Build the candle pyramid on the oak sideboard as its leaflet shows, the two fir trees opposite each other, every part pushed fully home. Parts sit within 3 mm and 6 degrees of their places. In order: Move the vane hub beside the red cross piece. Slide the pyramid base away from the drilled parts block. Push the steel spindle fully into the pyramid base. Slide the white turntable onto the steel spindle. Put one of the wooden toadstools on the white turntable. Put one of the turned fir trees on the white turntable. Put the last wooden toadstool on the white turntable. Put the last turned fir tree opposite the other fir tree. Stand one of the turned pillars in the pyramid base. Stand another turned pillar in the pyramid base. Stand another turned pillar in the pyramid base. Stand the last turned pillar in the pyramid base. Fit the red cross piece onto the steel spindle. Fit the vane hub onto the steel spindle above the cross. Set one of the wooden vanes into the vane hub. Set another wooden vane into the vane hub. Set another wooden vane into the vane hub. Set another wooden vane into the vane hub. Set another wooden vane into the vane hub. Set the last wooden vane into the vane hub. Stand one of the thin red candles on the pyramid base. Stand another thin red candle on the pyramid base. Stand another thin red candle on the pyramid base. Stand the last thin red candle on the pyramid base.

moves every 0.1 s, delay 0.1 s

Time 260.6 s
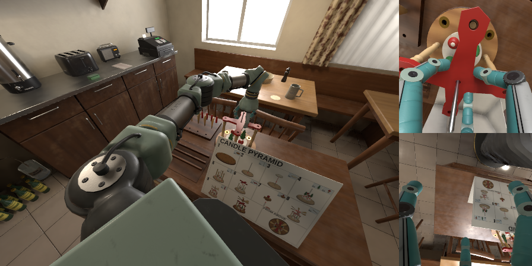C545 R606568255500600500433500574142t500418647i571541647m429541647e629532193 L562616392499600498593502536050t500523643i535485646m465486646e501554358 E548544

L498504499
L499502498i484502497m517502496
L500501498t500499500i494501499m506501499
Lt500501500i501500500m499500500
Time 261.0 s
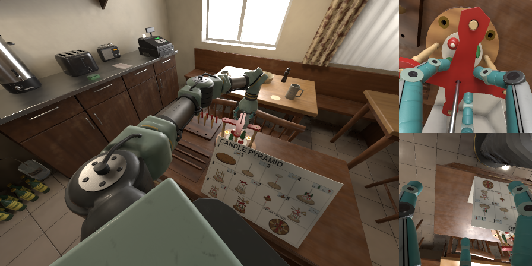C545 R606568255500600500433500574142t500418647i571541647m429541647e629532193 L562618392499600498593502536050t500523643i535486646m465486646e501555358 E548544

L501500499t500503500i502499500m498499500
L501500500t500501500i500499500m501500500
L502499500t500502500i500499500m500499500
Lt500505501i503497500m497497500
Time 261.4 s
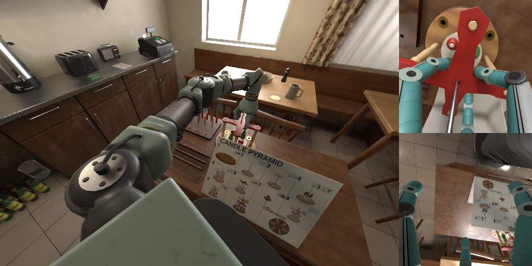C545 R606568255500600500433500574142t500418647i571541647m429541647e630532193 L563618392499600498593502536054t500525643i538485646m463485646e502555357 E548544

L501498499t500519502i509491500m491491500
L501498500t500512502i503494500m497494500
Lt500516502i506493500m495493500
Li501497500m500497500
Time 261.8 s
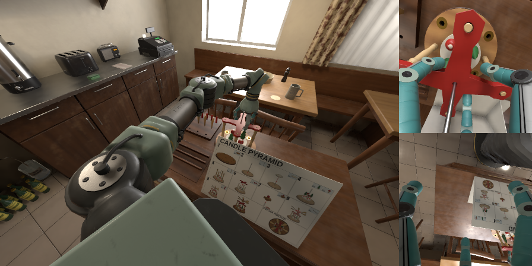C545 R606568255500600500433500574142t500418647i571541647m429541647e629532193 L564618392499600498593502536073t500538645i543478647m458479647e503555357 E548544

Lt500508501i499499500m500498500
hold
Lm501500500
hold
hold
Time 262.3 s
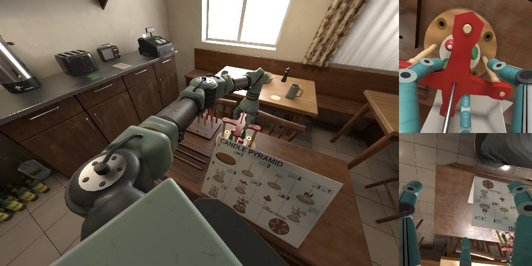C545 R606568255500600500433500574142t500418647i571541647m429541647e629532193 L564618392499600498593502536081t500548647i542476647m458476647e504555357 E548544

L497488499t500491500i493504500m507504500
L492477500501499500500t500488500i489506500m511506500
L475473503501496500500t500488500i489506500m511506500
L456478507500493500500t500488500i489506500m511506500
L441485510500491500500t500488500i489506500m511506500
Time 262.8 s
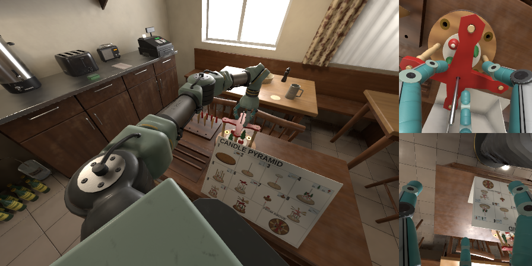C545 R606568255500600500433500574142t500418647i571541647m429541647e629532193 L561613393499600499593502537060t500537647i534481647m466481647e500552358 E548544

L435489511500490500500t500498499i498501499m502501499
L433493510500490500500t500494498i492504498m508505498
L434497509499490500500t500499500i498501500m502501500
L435501509499490500500t500493499i493504498m507504498
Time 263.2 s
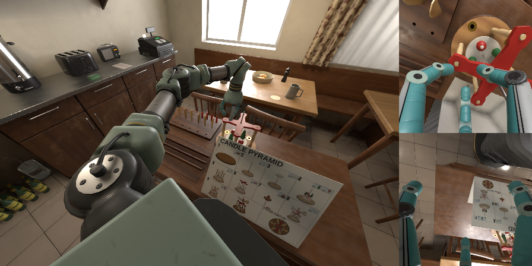C545 R606568255500600500433500574142t500418647i571541647m429541647e630532193 L540609397499600499588501547043t500529646i526485646m474485646e478549363 E548544

L435503508500490500500t500491497i489506496m511506496
L434507507500490500500t500500501i499500500m501500500
L434510507500490500500t500497499i496502499m504502499
L435514506500490500500t500504502i505497503m495497503
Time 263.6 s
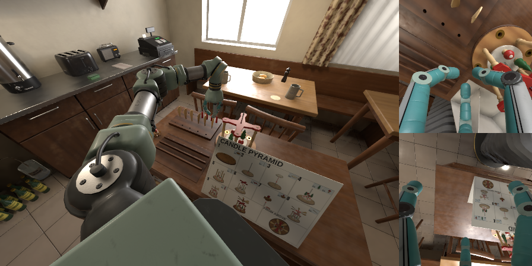C545 R606568255500600500433500574142t500418647i571541647m429541647e630532193 L517610401500600499582501558024t500521644i517490643m483490644e457550363 E548544

L436516506500489500500
L437518506500489500500i504498502
L438519506500489501500
L439520505500490501500
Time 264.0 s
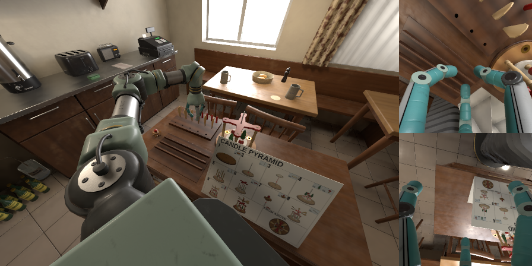C545 R606568255500600500433500574142t500418647i571541647m429541647e630532193 L495616404500600499573501568033t500524646i521488646m479488646e440553359 E548544

L439522505501490500500
L439523505501489500500
L439524506501488500500
L440525506500488500500
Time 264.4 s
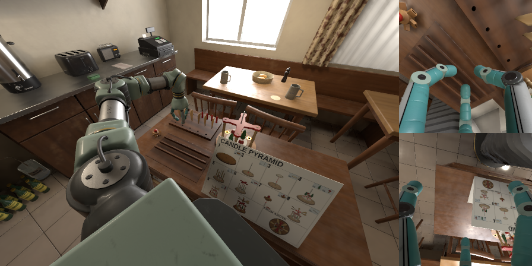C545 R606568255500600500433500574142t500418647i571541647m429541647e630532193 L473624406500600499564501577034t500524646i522487646m479488647e426555354 E548544

L439525506500488500500
L440525507501487500500
L440524508501486500500
L441523510501486500500
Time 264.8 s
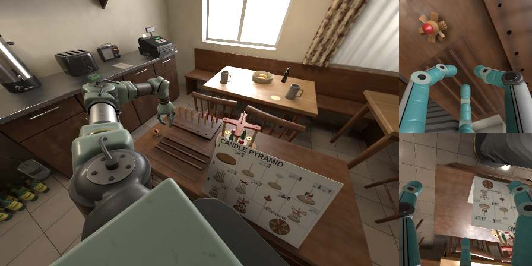C545 R606568255500600500433500574142t500418647i571541647m429541647e630532193 L452634409500600499551501586034t500524646i522487646m479488647e419556349 E548544

L442521511501486500500
L454520509501488500500
L469519506501491500500
L484513503
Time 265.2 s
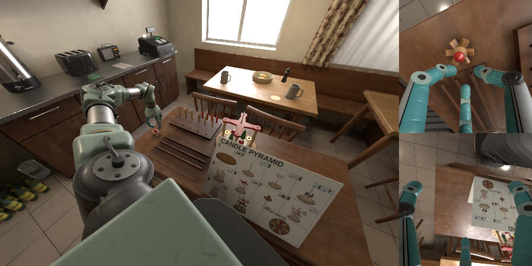C545 R606568255500600500433500574142t500418647i571541647m429541647e630532193 L432642413501600500536500593034t500524646i522487646m479488647e418558349 E548544

hold
hold
hold
hold
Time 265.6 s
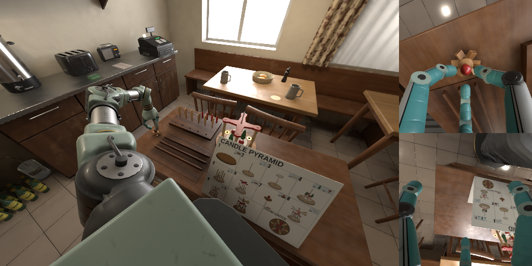C545 R606568255500600500433500574142t500418647i571541647m429541647e630532193 L428646414500600500532500595034t500524646i522487646m479488647e419560349 E548544

hold
hold
L501498498
L502498498
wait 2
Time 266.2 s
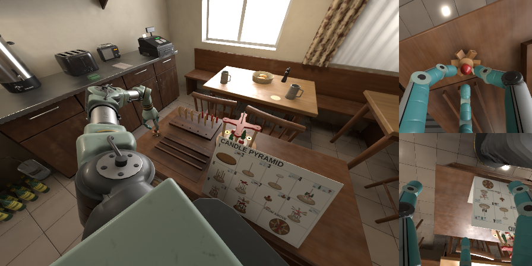C545 R606568255500600500433500574142t500418647i571541647m429541647e630532193 L428646414500600500532500595034t500524646i522487646m479488647e419560349 E548544

hold
L500506499
L501513499
L501519498
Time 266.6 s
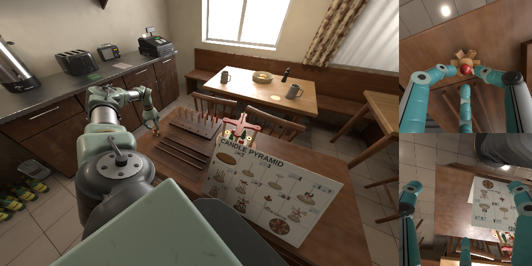C545 R606568255500600500433500574142t500418647i571541647m429541647e630532193 L428647415501600500532500595034t500524646i522487646m479488647e419560349 E548544

L500519498500500501500
L500517498
L500513498
L500507498500500500500
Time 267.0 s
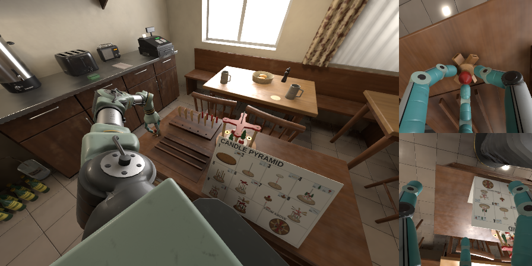C545 R606568255500600500433500574142t500418647i571541647m429541647e630532193 L428654414500600500532500595034t500524646i522487646m479488647e423563351 E548544

hold
hold
Lt500497500i497502500m503502500
Lt500496500i496502500m504502500
Lt500496500i496502500m504503500
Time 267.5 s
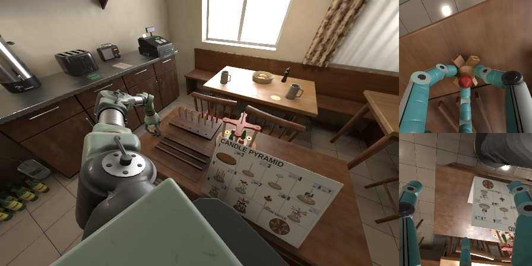C545 R606568255500600500433500574142t500418647i571541647m429541647e630532193 L428656414500600500532500595033t500524646i521488646m479488647e424565351 E548544

Lt500496500i496502500m504503500
Lt500496500i496503500m504503500
Lt500496500i496503500m504502500
L500498499t500496500i496503500m505502500
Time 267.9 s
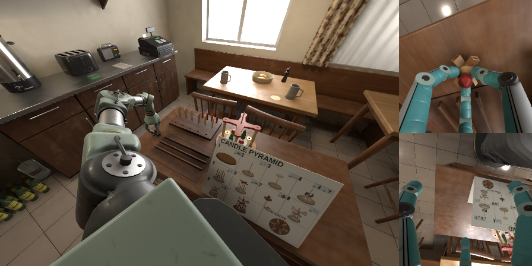C545 R606568255500600500433500574142t500418647i571541647m429541647e630532193 L428656414500600500532500595022t500519646i517490647m484491647e424565351 E548544

Lt500495500i495503500m505502500
Lt500495500i499501499m501500499
Lt500499500i497502499m503502499
Lt500496498i492505496m508505496
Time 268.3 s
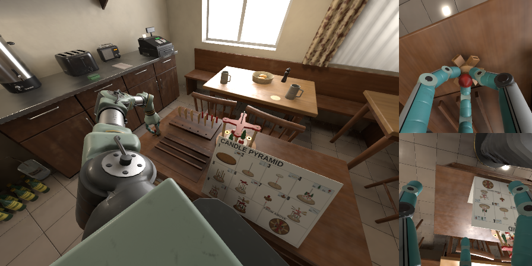C545 R606568255500600500433500574142t500418647i571541647m429541647e630532193 L428656415500600500532500595018t500515647i516490648m485491648e424565352 E548544

Lt500492495i486508493m514508493
Lt500489494i483510491m517510491
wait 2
L501490498
L504481499
L516473499500497500500
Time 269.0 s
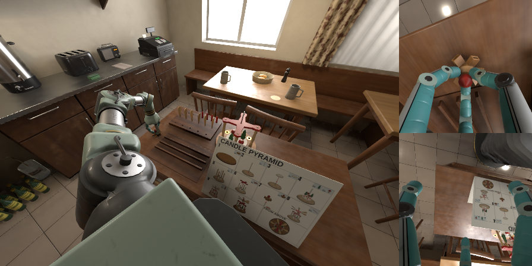C545 R606568255500600500433500574142t500418647i571541647m429541647e630532193 L428655414500600499532501595018t500516647i516491648m485492648e424565352 E548544

L531472499500495500500
L547473499500493500500
L555474500500492500500
L560474500500491500500
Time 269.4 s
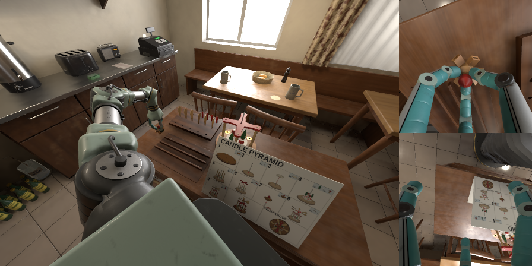C545 R606568255500600500433500574142t500418647i571541647m429541647e631532193 L437646415500600499528501596018t500516647i516491648m485492648e422560351 E548544

L560473499500490500500
L560472497500490500500
L559470496500490500500
L558468495500490500500
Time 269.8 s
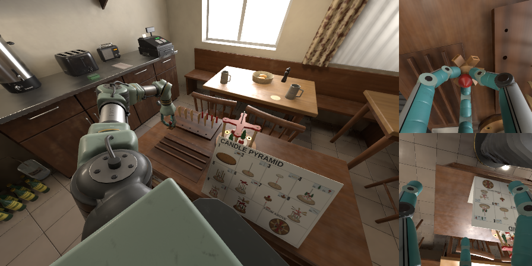C545 R606568255500600500433500574142t500418647i571541647m429541647e630532193 L458638415500600499516501599018t500516647i516491648m485492648e427559354 E548544

L557467494500489500500e528492512
L556466492500489500500e529489512
L556466491500489500500
L555465490500488500500
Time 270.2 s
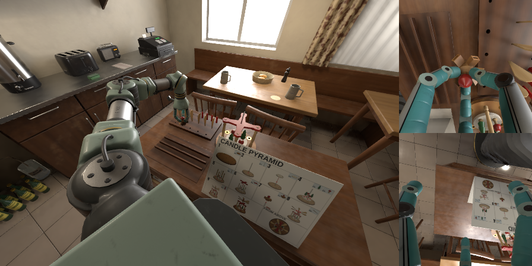C545 R606568255500600500433500574142t500418647i571541647m429541647e630532193 L479627413500600500503500600018t500516647i516491648m485492648e436557358 E548544

L554464489500488500500
L553463487500488500500
L552462486500488500500
L552462484500487499500
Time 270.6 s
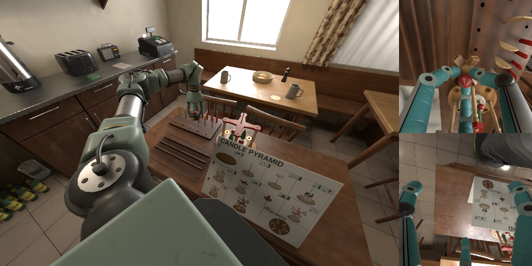C545 R606568255500600500433500574142t500418647i571541647m429541647e630532193 L498615410500600500489500599018t500516647i516491648m485492648e446552361 E548544

L553463483500487499500
L553464483500487500500
L553465482500487500500
L553466481500486500500
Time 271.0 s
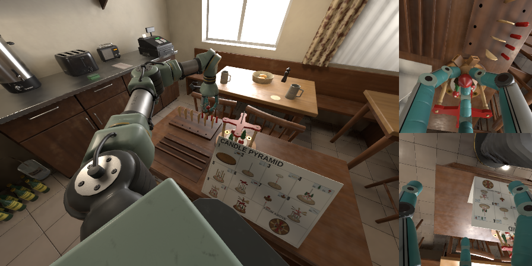C545 R606568255500600500433500574142t500418647i571541647m429541647e630532193 L517602405500600500473501596018t500516647i516491648m485492648e459547363 E548544

L554468480500486500500
L555471480500486500500
L556473479500486500500
L557477479500486500500
